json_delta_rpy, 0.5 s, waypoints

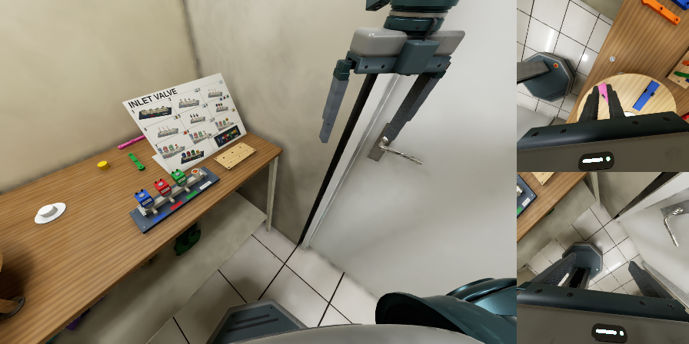R 391 -268 315, 0 0 -100, -12 -99 0, 128. L 105 664 163, 0 0 -100, 27 96 0, 19. Base. Camera 130 -14 513, 69 -12 -72, -18 -98 0

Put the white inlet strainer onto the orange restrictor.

{"right": {"position": {"x": 0.7, "y": 0.3, "z": 0.7}, "rotation": {"roll": 0.0, "pitch": 0.3, "yaw": 0.4}}, "left": {"position": {"x": -46.2, "y": 54.0, "z": -95.0}, "rotation": {"roll": 0.0, "pitch": -0.3, "yaw": 17.5}}, "base": {"forward": 0.3, "left": 0.1, "turn_left": 0.0}}
